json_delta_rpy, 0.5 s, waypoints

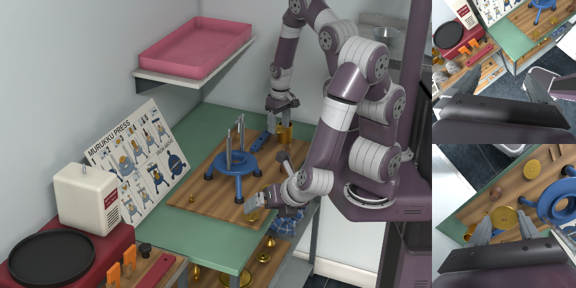R 218 -451 198, 0 -2 -100, 77 63 -1, 57. L 327 241 350, 40 -55 -73, -91 -31 -27, 94. Base. Camera 472 1498 1269, -2 -86 -50, -100 2 0

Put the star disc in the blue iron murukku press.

{"right": {"position": {"x": 78.1, "y": 82.4, "z": 26.5}, "rotation": {"roll": 0.9, "pitch": -0.5, "yaw": -15.8}, "grip": 0.56}, "left": {"position": {"x": 0.1, "y": 0.4, "z": 0.0}, "rotation": {"roll": -0.1, "pitch": 0.0, "yaw": 0.0}}, "base": {"forward": 0.0, "left": -0.1, "turn_left": 0.0}}
